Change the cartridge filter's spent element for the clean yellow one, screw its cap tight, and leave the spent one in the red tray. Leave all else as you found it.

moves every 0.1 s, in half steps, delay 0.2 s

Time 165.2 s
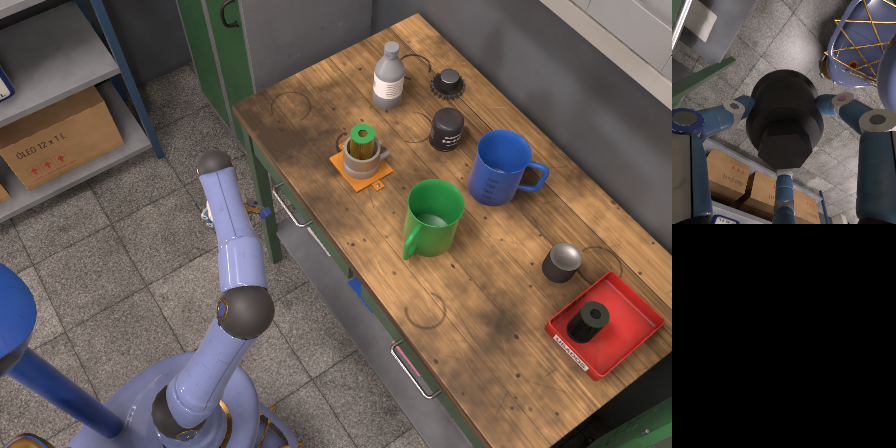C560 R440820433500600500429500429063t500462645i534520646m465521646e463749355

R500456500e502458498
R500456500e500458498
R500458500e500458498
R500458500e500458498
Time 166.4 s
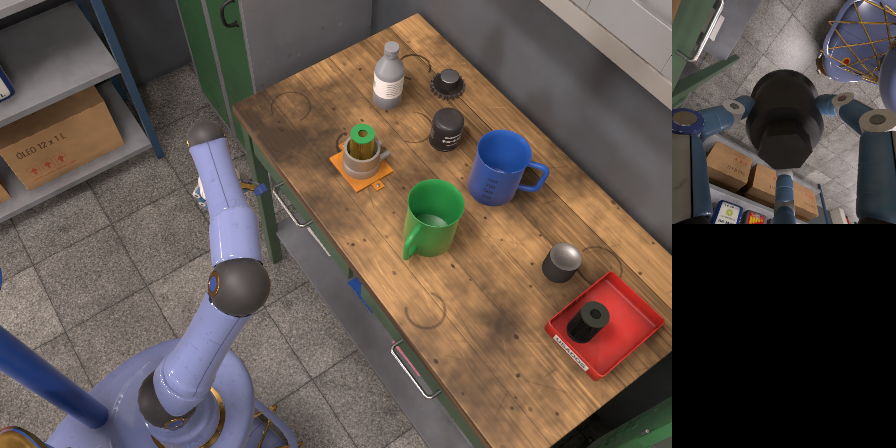C560 R440799433500600500429500429063t500462645i534520646m465521646e463728356

hold
R500496498
R500486498e500488496
R500472500t500532488i456478475e500474498
R500460500e500462500
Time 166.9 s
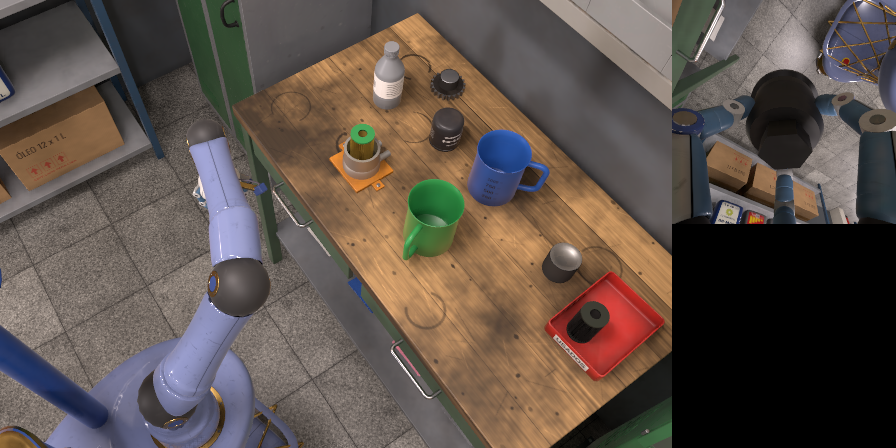C560 R440798433500600500429500429063t500462645i534520646m465521646e463727355

R500450500e498456498
R500446500e498454496
R500452500e500456498
R500454500e500458498
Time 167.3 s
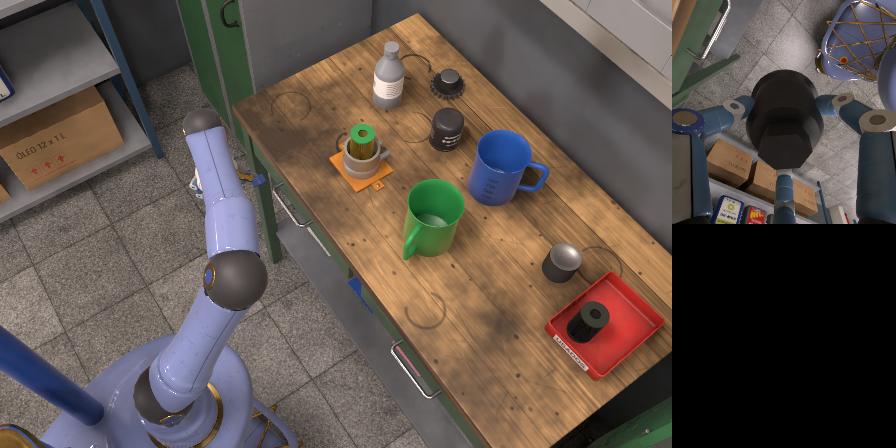C560 R440788433500600500429500429063t500462645i534521646m465521646e463718355

R500458500e500460498
R500460500e500460498
R500460500e502460498
R500460500e502458498
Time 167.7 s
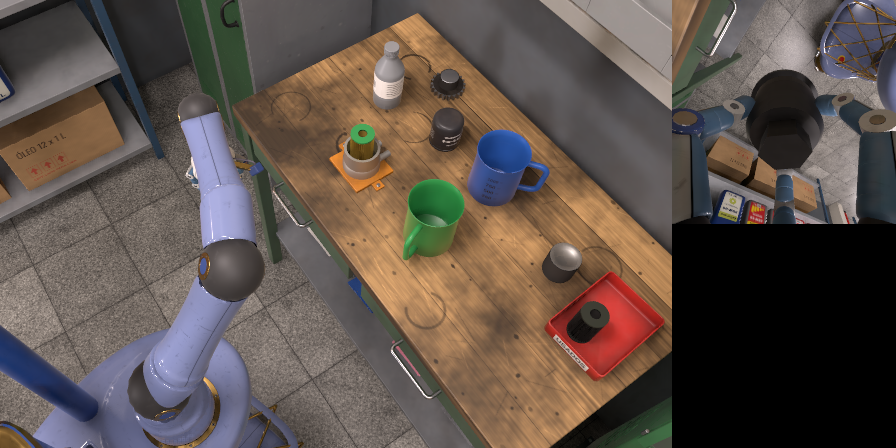C560 R440780433500600500429500429063t500462645i534521646m465521646e463712355

R500458500e502458498
R500462500e502458500
R500474500e502466500
hold
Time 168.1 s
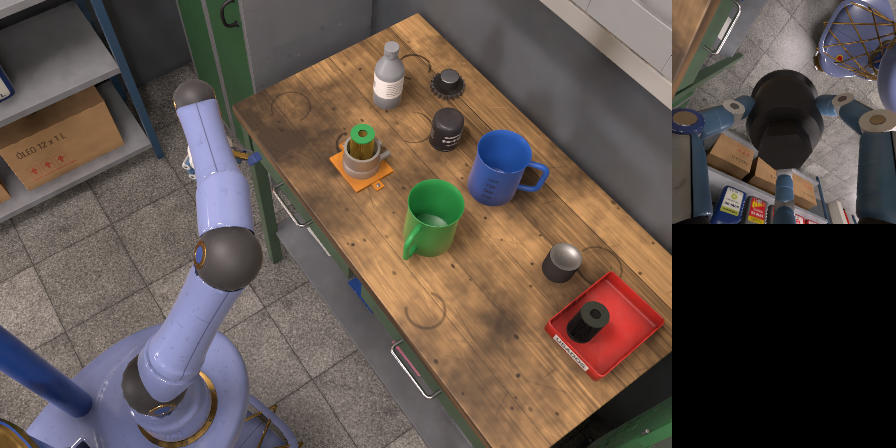C560 R440770433500600500429500429063t500462645i534521646m465521646e463700355

hold
hold
hold
hold
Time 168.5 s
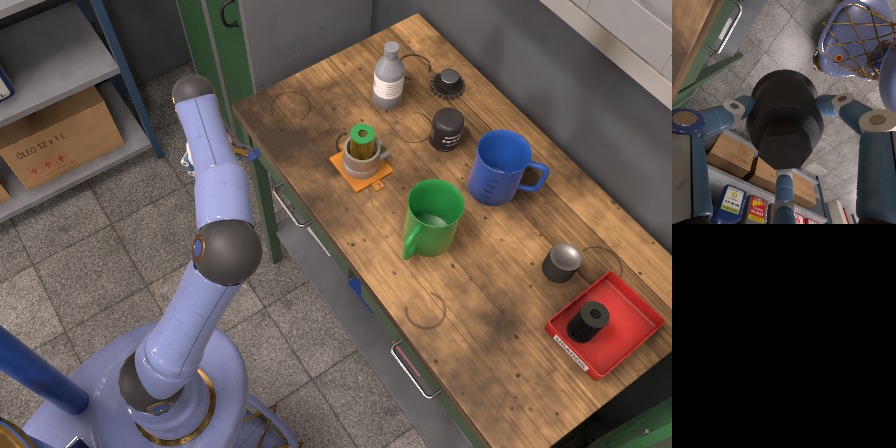C560 R440769433500600500429500429063t500462645i534521646m465521646e463698355

B501500500
B505502500
B512506500
B521511499
R500500502 B528514499
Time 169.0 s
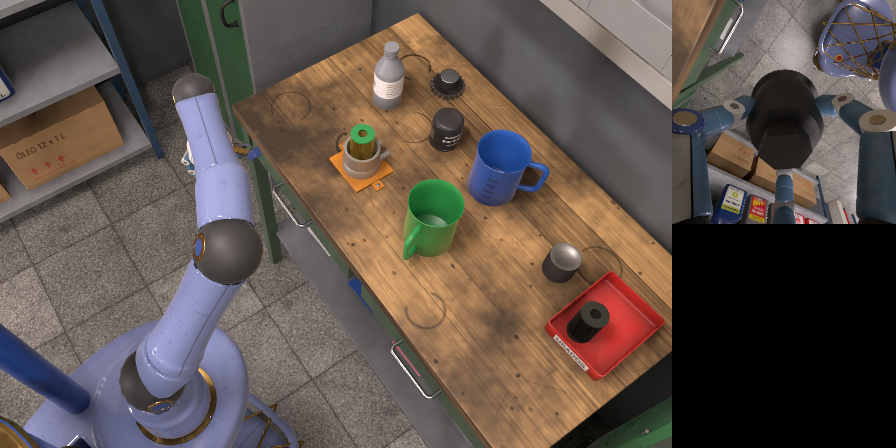C560 R441769435500600500429500429063t500462645i534521646m465521646e464698358

B533517499
B538519498
B541521498
B542521499
